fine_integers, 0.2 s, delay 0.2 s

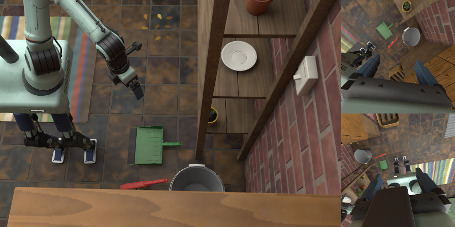R 363 8 863, 0 0 -100, 0 -100 0, 94. L 77 488 641, 6 13 -99, 73 67 14, 94. Camera 651 677 1727, -40 -4 -92, -3 100 -3
36321,806,86312,-31405,13,1,9400,7664,48759,64114,12473,28708,2303,9400

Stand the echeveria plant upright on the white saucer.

36332,806,86314,-31411,13,3,9400,5288,56212,55994,15514,29119,3360,9400
